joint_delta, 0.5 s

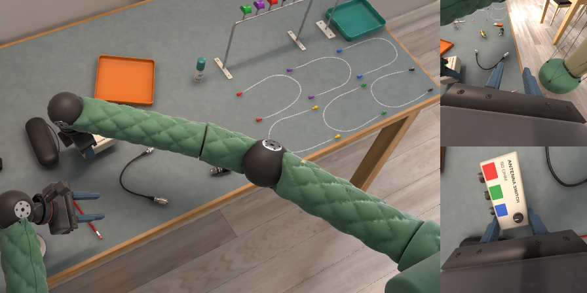R joints 78 -13 -71 36 -125 102 133, 962 210 846, 1 -24 -97, -100 -4 0, 55. L joints 36 42 -13 99 113 -99 107, 733 308 966, -18 -87 -46, -93 31 -22, 40. Torso joints 590. Camera 74 701 2396, 37 -43 -82, -58 -80 16

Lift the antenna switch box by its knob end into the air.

R506639464769481521425490 L546495421473509482479500
